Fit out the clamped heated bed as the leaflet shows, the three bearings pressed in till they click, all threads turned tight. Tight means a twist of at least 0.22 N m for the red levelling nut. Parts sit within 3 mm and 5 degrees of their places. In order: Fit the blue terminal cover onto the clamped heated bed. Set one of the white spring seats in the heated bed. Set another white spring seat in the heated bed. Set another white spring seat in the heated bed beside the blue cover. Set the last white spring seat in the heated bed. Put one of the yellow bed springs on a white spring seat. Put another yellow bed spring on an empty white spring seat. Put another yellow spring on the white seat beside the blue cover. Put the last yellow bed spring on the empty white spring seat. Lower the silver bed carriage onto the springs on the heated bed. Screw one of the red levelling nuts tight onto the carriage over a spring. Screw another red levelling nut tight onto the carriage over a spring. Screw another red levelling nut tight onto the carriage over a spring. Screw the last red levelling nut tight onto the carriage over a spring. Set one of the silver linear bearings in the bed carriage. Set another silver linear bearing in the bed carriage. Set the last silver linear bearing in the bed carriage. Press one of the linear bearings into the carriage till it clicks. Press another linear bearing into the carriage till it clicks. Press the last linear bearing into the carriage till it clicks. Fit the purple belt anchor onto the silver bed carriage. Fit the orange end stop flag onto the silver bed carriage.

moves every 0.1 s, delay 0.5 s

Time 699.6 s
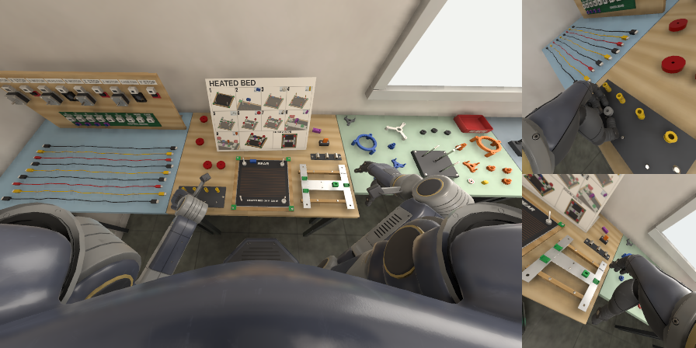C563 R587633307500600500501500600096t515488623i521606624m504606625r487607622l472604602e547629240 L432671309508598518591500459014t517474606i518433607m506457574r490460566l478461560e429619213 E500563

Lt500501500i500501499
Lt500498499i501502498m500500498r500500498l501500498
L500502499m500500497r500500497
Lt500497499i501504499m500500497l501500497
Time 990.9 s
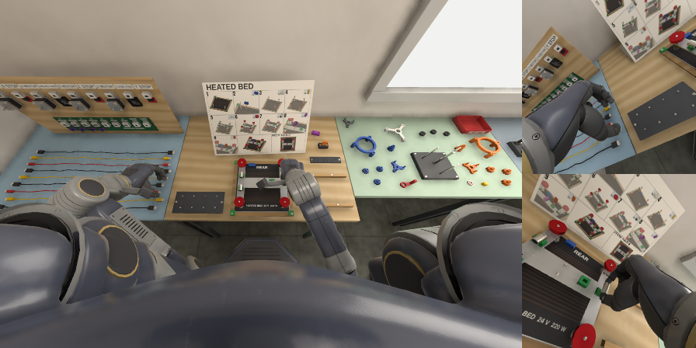C563 R524650322500600506501494600011t515528624i515562626m507545562r490542556l478542551e557627227 L417633309500600500498500400044t515483624i524424626m506424625r490460566l478461560e454629240 E500563

R502502498
R501503498
R501505499
R501507499
R500509499t500509498i501491498r500501500
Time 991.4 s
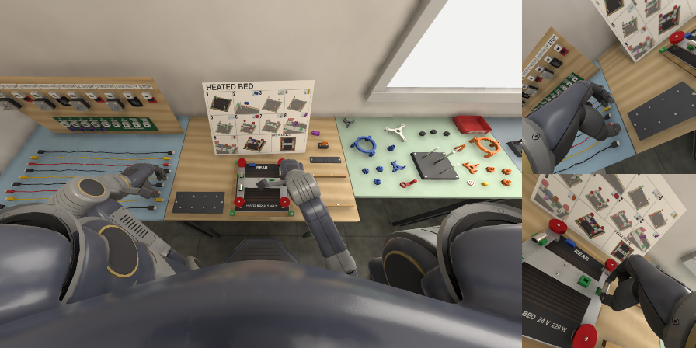C563 R524650322500600506500494600011t515528624i515562626m507545562r490542556l478542551e557627227 L417633309500600500498500400044t515483624i524424626m506424625r490460566l478461560e454629240 E500563

Rt500503499i500497499
Rt500499500i500501500r500499500
R501500499t500498500i500502500r500499500
Rt501497500i500503500
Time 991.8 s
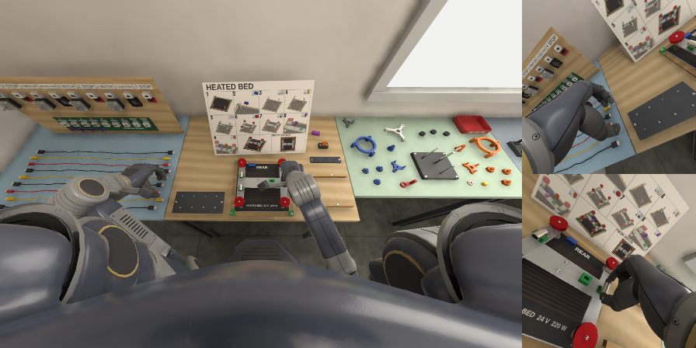C563 R524653322500600506500494600011t515528624i515562626m507545562r490542556l478542551e557627226 L417633309500600500498500400044t515483624i524424626m506424625r490460566l478461560e454629240 E500563

Rt501496500i500504500
Rt500493500i500509500m500499505r500500503l500498504
Rt500496500m500499506r500499503l500499503
Rm500500506r500499507l501498505
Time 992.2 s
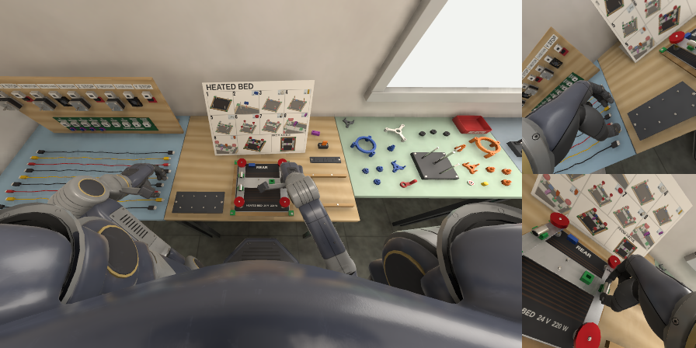C563 R524655322500600506500494600013t515526624i515563626m507545562r490542556l478542551e557627225 L417633309500600500498500400044t515483624i524424626m506424625r490460566l478461560e454629240 E500563

Rm500500506l501500503
Rm500500505l500500503
Rm500499504r500500502l500500502
Rr500500502
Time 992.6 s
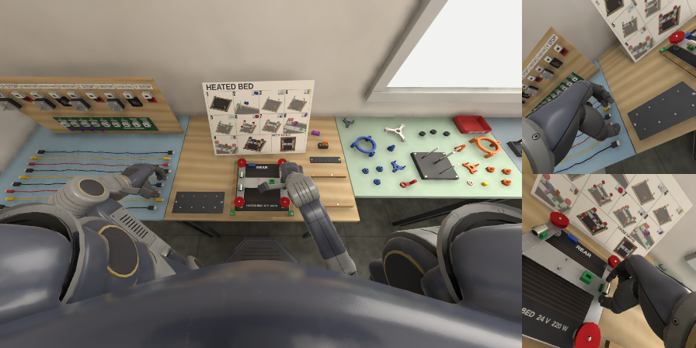C563 R524655322500600506500494600021t515521624i515570626m507544565r490541558l478540553e557627225 L417633309500600500498500400044t515483624i524424626m506424625r490460566l478461560e454629240 E500563

Rr500500502l500500501
Rl501500501
R500499499
R500495499m500500501
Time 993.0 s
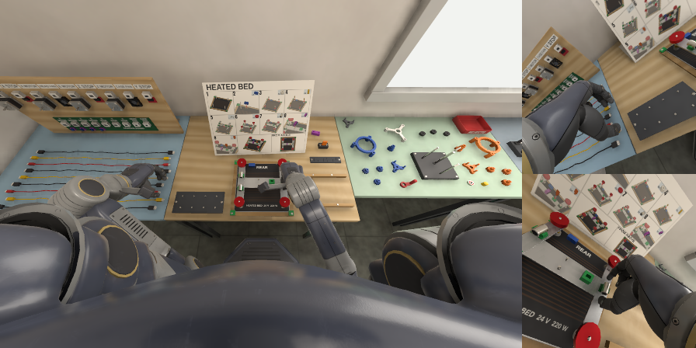C563 R524655322500600506500494600024t515520624i515574626m507544573r490540564l478540557e557627225 L417633309500600500498500400044t515483624i524424626m506424625r490460566l478461560e454629240 E500563

R500490499l500499501
R500485498
R500482495499500500500
R500477485497500500500
R501474477496501499500
R501478477497501499500
